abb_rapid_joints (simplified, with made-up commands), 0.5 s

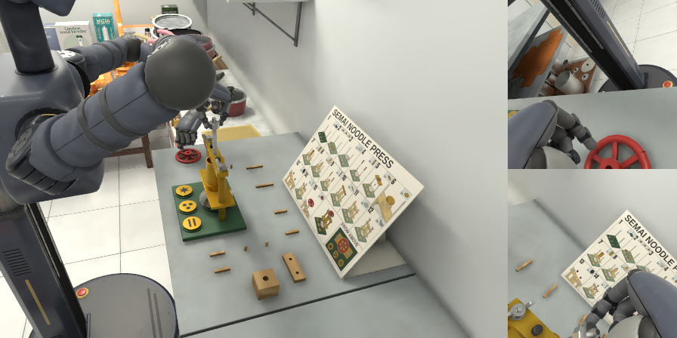R joints 131 30 -104 127 85 -73 90, 421 -41 290, 0 0 -100, 99 15 0, 12, tips 15 27 124, 15 64 125, 7 45 63, -10 42 56, -22 41 51. L joints 84 59 -102 101 120 -83 -107, 392 258 52, 0 0 -100, 80 61 0, 23, tips 15 -21 124, 15 -73 125, 6 -43 74, -10 -41 66, -21 -39 60. Torso joints 638. Base. Camera 224 -850 726, 29 76 -57, 94 -34 4
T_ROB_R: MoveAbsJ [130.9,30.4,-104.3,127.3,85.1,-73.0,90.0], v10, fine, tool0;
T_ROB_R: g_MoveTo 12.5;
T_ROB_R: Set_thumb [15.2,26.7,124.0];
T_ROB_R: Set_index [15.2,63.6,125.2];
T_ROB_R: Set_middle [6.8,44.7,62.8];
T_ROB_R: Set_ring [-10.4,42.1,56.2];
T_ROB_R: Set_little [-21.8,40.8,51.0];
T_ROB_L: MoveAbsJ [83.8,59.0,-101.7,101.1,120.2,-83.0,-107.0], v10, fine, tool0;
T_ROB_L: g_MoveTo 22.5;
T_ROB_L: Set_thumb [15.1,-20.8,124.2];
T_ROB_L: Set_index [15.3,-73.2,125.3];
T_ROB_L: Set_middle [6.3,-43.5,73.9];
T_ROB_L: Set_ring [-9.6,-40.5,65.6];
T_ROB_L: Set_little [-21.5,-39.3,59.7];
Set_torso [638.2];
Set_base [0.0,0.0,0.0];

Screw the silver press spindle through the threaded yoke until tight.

T_ROB_R: MoveAbsJ [132.0,31.3,-104.2,129.8,85.6,-75.1,93.9], v20, fine, tool0;
T_ROB_R: g_MoveTo 0.0;
T_ROB_R: Set_thumb [15.3,36.6,121.5];
T_ROB_R: Set_index [16.8,53.6,122.2];
T_ROB_R: Set_ring [-10.6,42.2,56.1];
T_ROB_R: Set_little [-21.6,41.3,51.0];
T_ROB_L: MoveAbsJ [82.5,58.4,-101.9,100.6,119.4,-81.8,-107.4], v30, fine, tool0;
T_ROB_L: g_MoveTo 22.7;
T_ROB_L: Set_thumb [15.2,-20.6,124.3];
T_ROB_L: Set_index [15.3,-73.1,125.3];
T_ROB_L: Set_middle [6.3,-43.6,74.1];
T_ROB_L: Set_ring [-9.6,-40.5,65.2];
T_ROB_L: Set_little [-21.3,-39.4,58.9];
Set_base [-0.1,0.0,0.0];
